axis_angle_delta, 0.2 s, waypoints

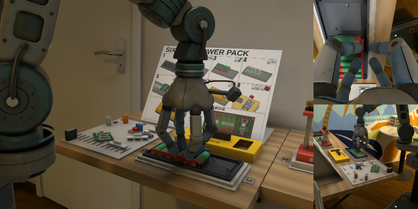R 313 -415 858, 0 0 -100, -45 89 0, 28, tips 0 -24 158, 23 0 157, 0 24 158, -24 0 157. Base. Camera -249 -485 1095, 94 23 -24, 24 -97 2

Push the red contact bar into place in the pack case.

position: 0.1 0.2 -0.1; gripper: 2.8; thumb: 0.0 0.0 0.0; index: 0.0 0.0 0.0; middle: 0.0 0.0 0.0; ring: 0.0 0.0 0.0
base: 0.0 0.0 0.0
